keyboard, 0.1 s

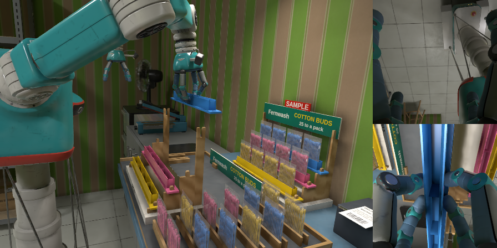R 16 78 741, 14 99 5, -90 11 42, 26, tips 0 -19 122, 20 0 123, 0 20 122, -19 0 122. L -318 51 1184, 0 100 -1, 90 0 -44, 126, tips 0 73 123, 73 0 123, 0 -73 123, -73 0 123. Base. Camera 372, 1 21 98, 100 -3 0

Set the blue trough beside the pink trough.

R> a15 f4 s4 x15
